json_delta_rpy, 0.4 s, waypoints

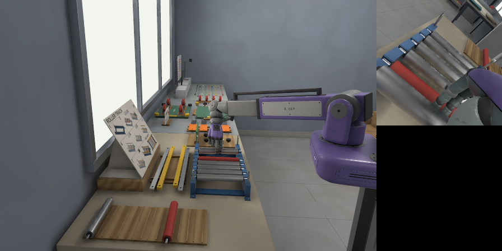R 561 -192 86, 0 0 -100, -22 98 0, 24, tips 15 28 122, 24 67 123, 6 67 123, -8 28 65, -17 31 57. Base. Camera 326 1148 633, 27 -92 -29, -96 -29 1

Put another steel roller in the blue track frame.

{"arm": {"position": {"x": 0.0, "y": 0.7, "z": -23.2}, "rotation": {"roll": 0.4, "pitch": -1.5, "yaw": 0.5}, "grip": 0.10, "thumb": {"thumb_x": 0.0, "thumb_y": 6.0, "thumb_z": -2.0}, "index": {"index_x": -1.0, "index_y": -3.0, "index_z": -1.0}, "middle": {"middle_x": 0.0, "middle_y": -3.0, "middle_z": -1.0}, "ring": {"ring_x": -0.2, "ring_y": -0.2, "ring_z": -0.1}, "little": {"little_x": 0.5, "little_y": 0.1, "little_z": 0.4}}, "base": {"forward": 0.0, "left": 0.1, "turn_left": 0.0}}
